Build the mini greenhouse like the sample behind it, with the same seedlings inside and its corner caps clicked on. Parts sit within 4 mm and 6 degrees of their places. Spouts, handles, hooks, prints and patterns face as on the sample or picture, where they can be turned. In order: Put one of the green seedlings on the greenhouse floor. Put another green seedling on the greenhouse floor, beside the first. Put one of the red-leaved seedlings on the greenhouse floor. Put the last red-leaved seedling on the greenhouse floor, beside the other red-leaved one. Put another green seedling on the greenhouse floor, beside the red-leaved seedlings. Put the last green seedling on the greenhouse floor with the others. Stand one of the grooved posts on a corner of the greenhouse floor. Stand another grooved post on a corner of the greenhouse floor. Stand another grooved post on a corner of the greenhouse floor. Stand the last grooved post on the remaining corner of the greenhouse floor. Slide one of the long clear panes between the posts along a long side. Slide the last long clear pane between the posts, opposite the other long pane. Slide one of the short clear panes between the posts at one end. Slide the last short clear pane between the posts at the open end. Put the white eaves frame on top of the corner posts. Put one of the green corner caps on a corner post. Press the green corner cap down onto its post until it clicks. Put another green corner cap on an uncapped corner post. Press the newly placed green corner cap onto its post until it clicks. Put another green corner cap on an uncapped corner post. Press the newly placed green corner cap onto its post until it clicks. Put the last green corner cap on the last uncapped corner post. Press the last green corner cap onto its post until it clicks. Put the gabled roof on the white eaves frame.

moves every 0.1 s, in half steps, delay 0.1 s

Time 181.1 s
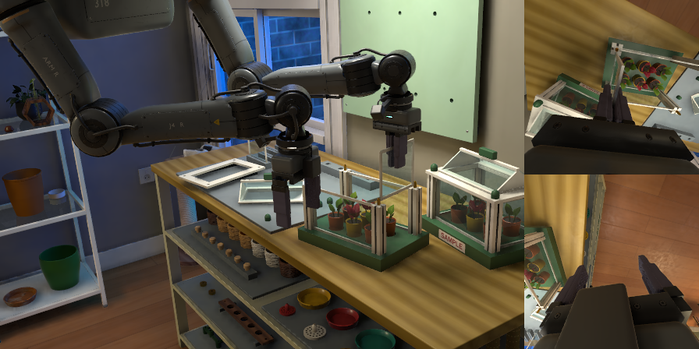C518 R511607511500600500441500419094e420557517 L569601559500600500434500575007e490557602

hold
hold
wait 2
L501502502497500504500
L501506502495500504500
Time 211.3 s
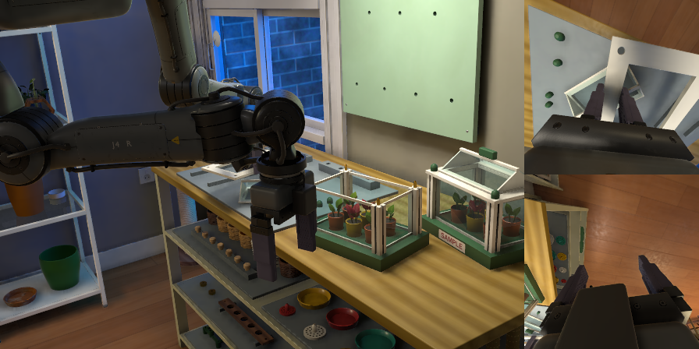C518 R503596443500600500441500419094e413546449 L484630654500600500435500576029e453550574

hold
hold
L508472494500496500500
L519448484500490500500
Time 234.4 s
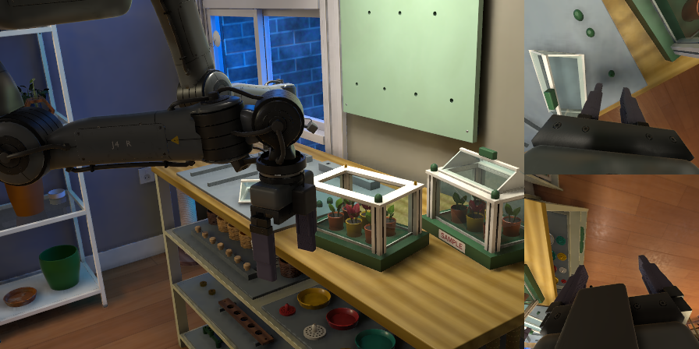C518 R503596442500600500441500419094e413546449 L505634626500600499476499403034e471551553

L505558497
L504530500
L503508501
hold
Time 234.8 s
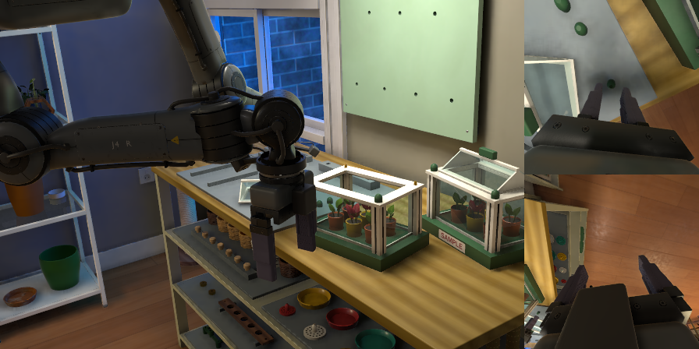C518 R503596442500600500441500419094e413546449 L506645626500600500476500403034e474550554

hold
hold
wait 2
L501520502
L501540502
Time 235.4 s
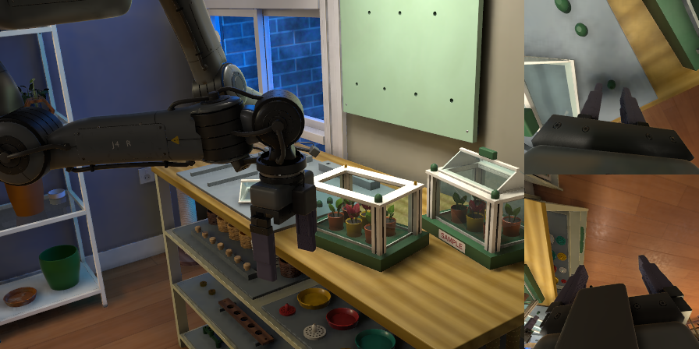C518 R503596442500600500441500419094e413546449 L506647626500600500476500403034e475550555

L500540500
L500530500
L500518500
hold
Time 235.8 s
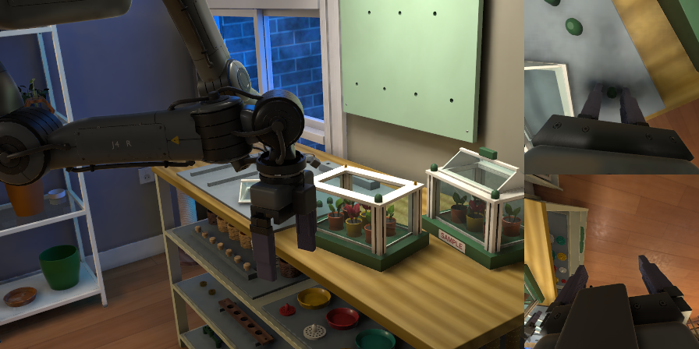C518 R503596442500600500441500419094e413546449 L506654626500600500476500403034e477549559

hold
L500498500500500500466
hold
hold
hold
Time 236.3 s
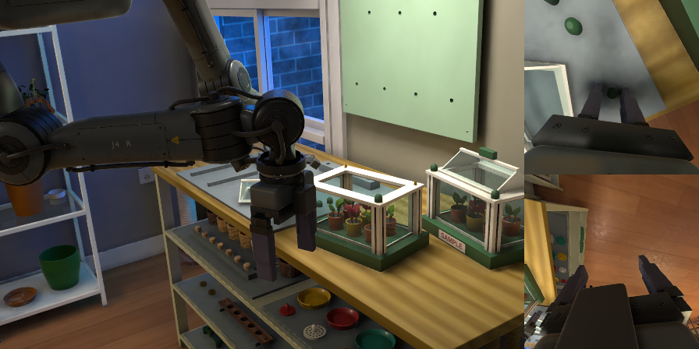C518 R503596442500600500441500419094e413546449 L506653626500600500476500403034e477549559

hold
hold
hold
hold
L498470501e486506485
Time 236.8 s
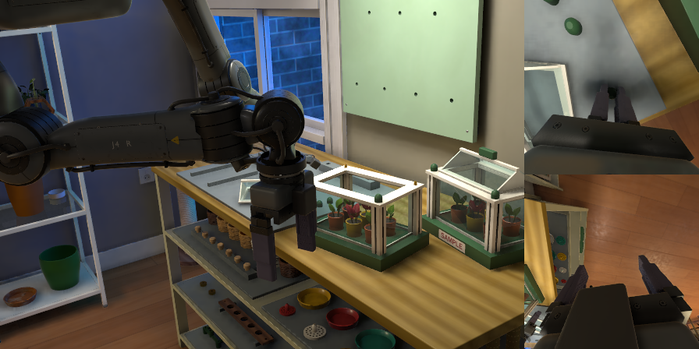C518 R503596442500600500441500419094e413546449 L506653626500600500476500403016e477549559

L498438501e476510469
L499414498
L500398500
L502390499
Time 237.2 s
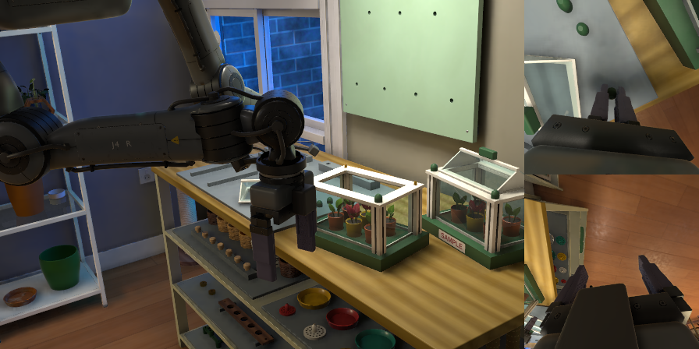C518 R503596442500600500441500419094e413546449 L506638627500600501476501403016e470551552

L505390497
L523398484
L541410469
L559428453
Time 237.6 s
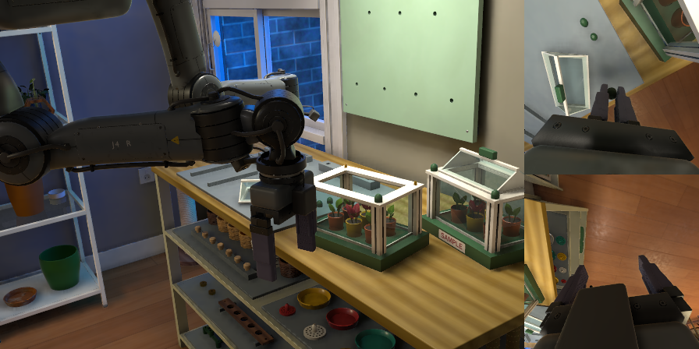C518 R503596442500600500441500419094e413546449 L509615624500600501476501403016e457553559

L575448443
L583466437
L586478436
L586488436
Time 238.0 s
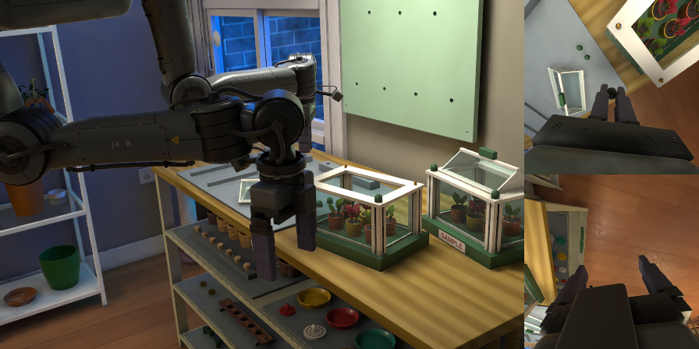C518 R503596442500600500441500419094e413546449 L526604612500600501476501403016e458551567

L588492435
L590496434
L588500435
L588500435
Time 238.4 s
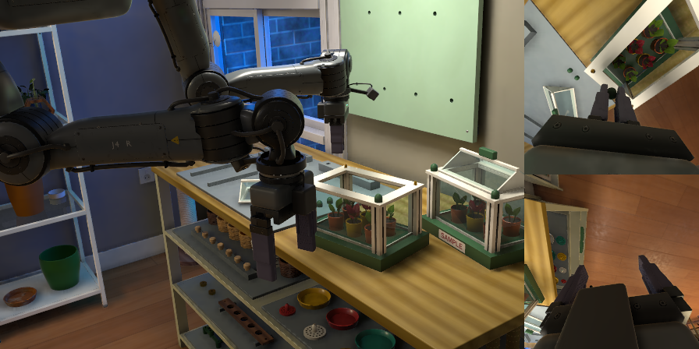C518 R503596442500600500441500419094e413546449 L546603597500600500476500403016e472549566

L588500435
L588498435
L588500435
L586504436e572468452
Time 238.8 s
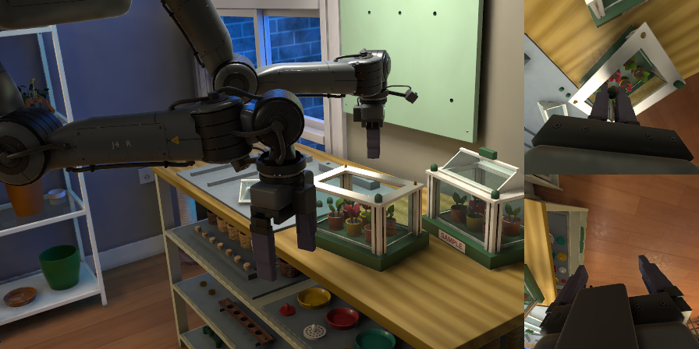C518 R503596442500600500441500419094e413546449 L566603583500600500476500403016e489544557

L581510438
L559522456
L534530474
L513524489
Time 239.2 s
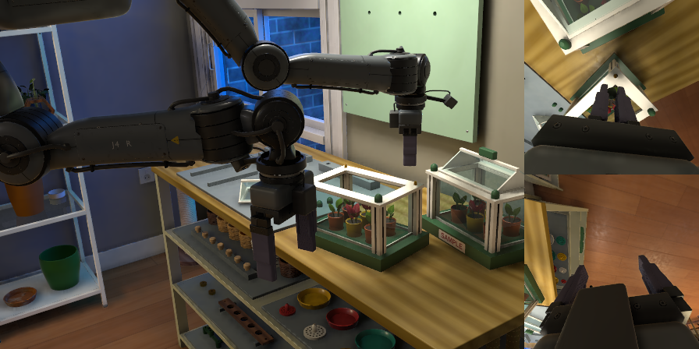C518 R503596442500600500441500419094e413546449 L581607571500600500476500403016e502537549

hold
hold
hold
hold
hold
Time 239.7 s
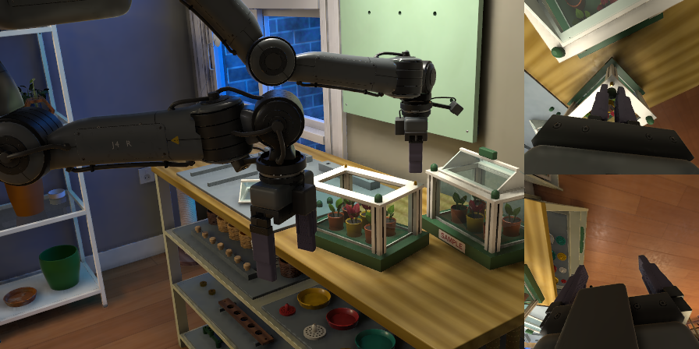C518 R503596442500600500441500419094e413546449 L582609571500600500476500403016e502536548

hold
L499516498
L499530498
L499528498
L500520500
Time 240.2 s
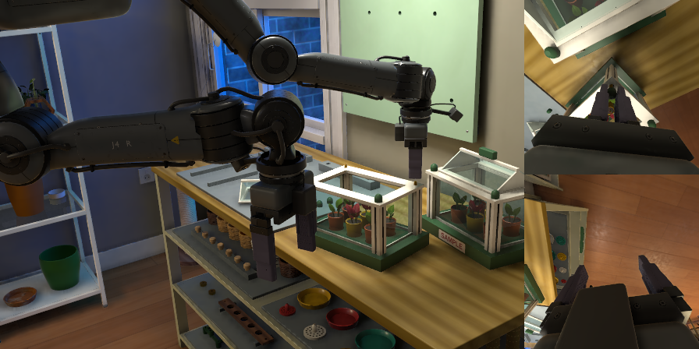C518 R503596442500600500441500419094e413546449 L582614570500600500476500403016e503536547

L498518501
L497518499
L497512499
hold
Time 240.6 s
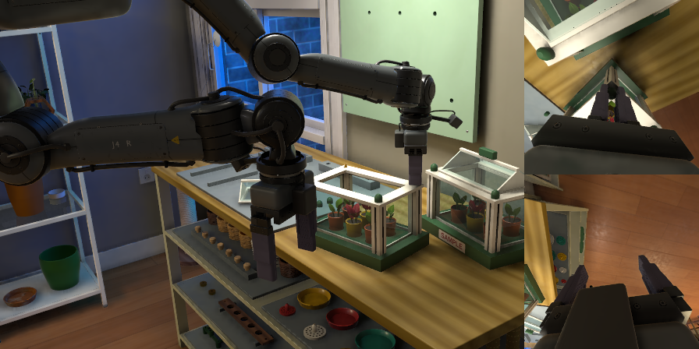C518 R503596442500600500441500419094e413546449 L582616570500600500476500403016e503535546

hold
L497504499
L498500501500500500510
L498500501500500500508
hold
L500500500
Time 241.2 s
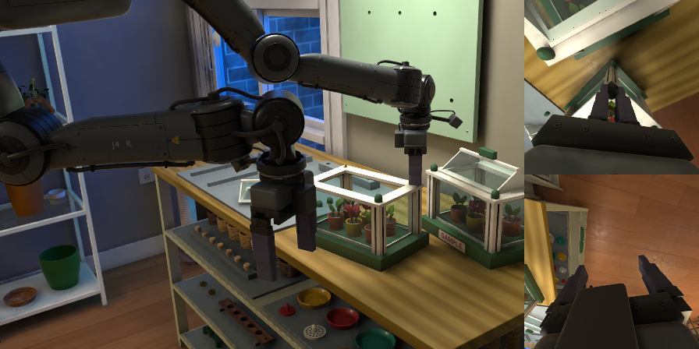C518 R503596442500600500441500419094e413546449 L582616570500600500476500403021e503535546

hold
hold
hold
hold
L500482500
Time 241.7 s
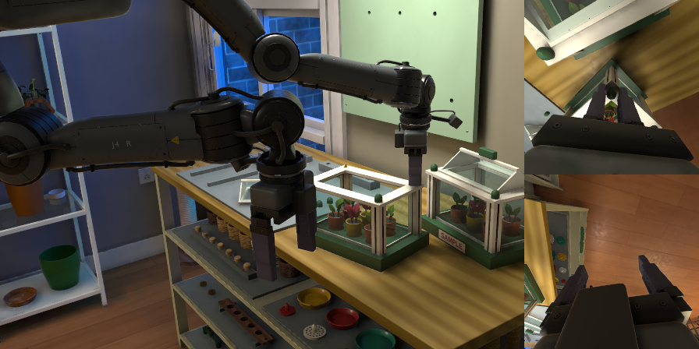C518 R503596442500600500441500419094e413546449 L582616570500600500476500403024e503535546

L498466501500500500476
L498476501
hold
hold
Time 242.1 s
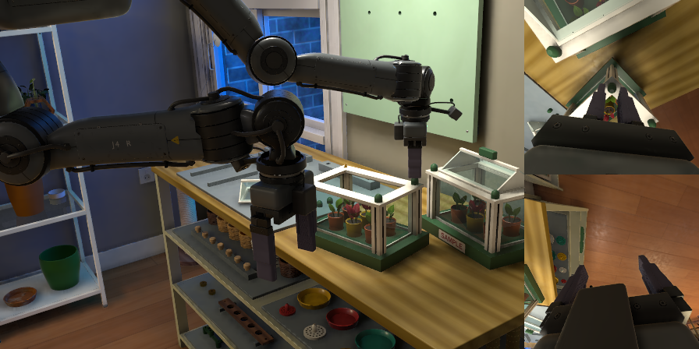C518 R503596442500600500441500419094e413546449 L581612571500600500476500403023e502536547

hold
hold
hold
hold
L497508499
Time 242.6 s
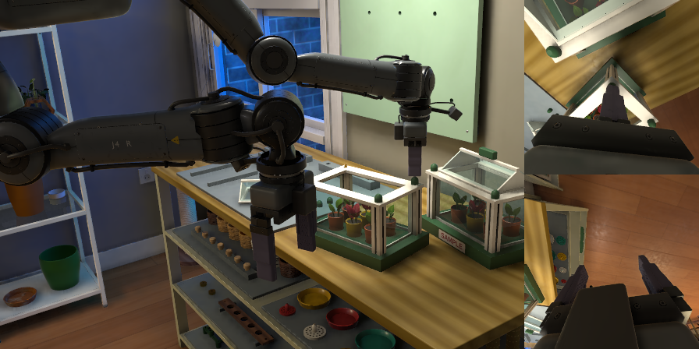C518 R503596442500600500441500419094e413546449 L582612571500600500476500403000e502536547

L494518496
L491522495
L487528495
L479536494
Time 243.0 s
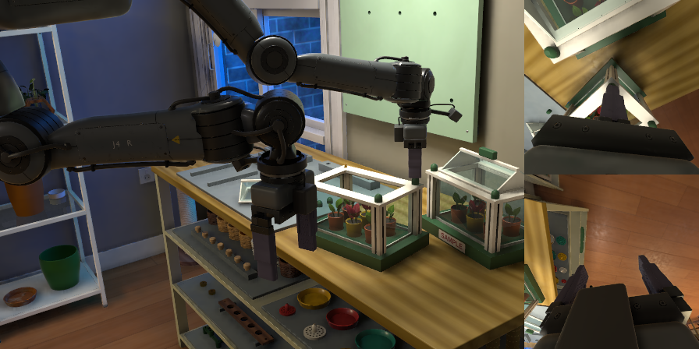C518 R503596442500600500441500419094e413546449 L582613570501600500476501403000e502536546

L474544493
L474546493
hold
hold
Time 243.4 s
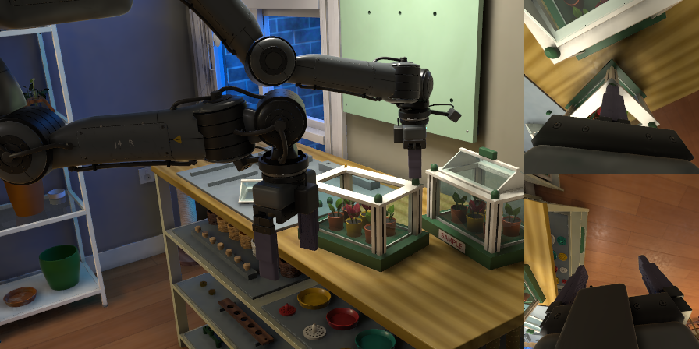C518 R504596443500600500441500419094e413546449 L582613570503600501476501403000e501537545

L479534494
L485524496
L490514498
L496504500499500503534
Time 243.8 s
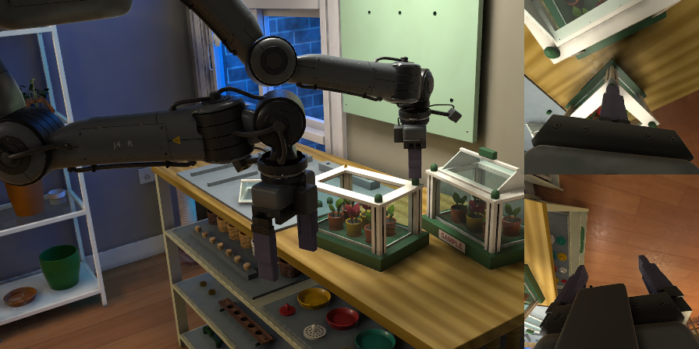C518 R503596442500600500441500419094e413546449 L582613570501600501476501403000e502537546

L499490498499500503500
L500480500
L503482501
hold
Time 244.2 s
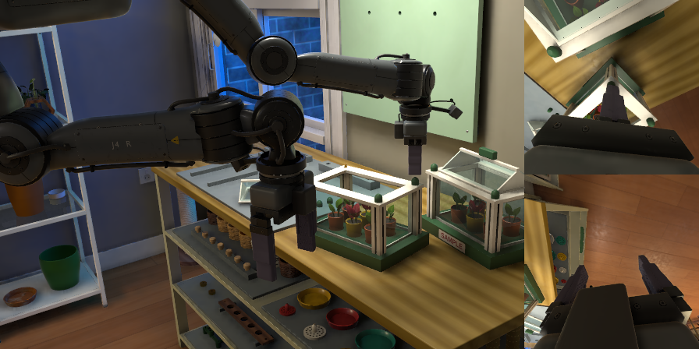C518 R503596442500600500441500419094e413546449 L582610570500600500476500403010e502536547

L500500500
hold
hold
hold
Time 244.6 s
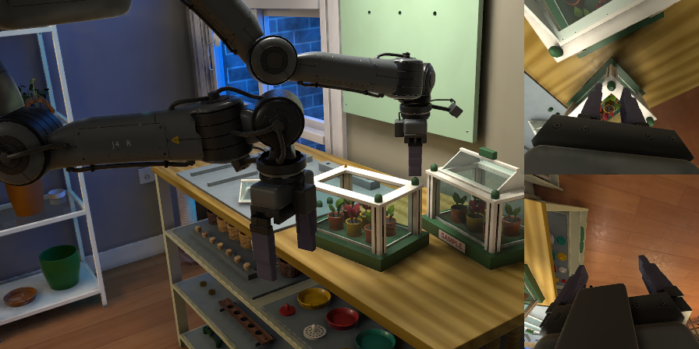C518 R503596442500600500441500419094e413546449 L582610570500600500476500403034e502536547

L494476510500498500500e487510515
L485454525500496500500e477518531
L468460553500490500500
L453474576498484501500
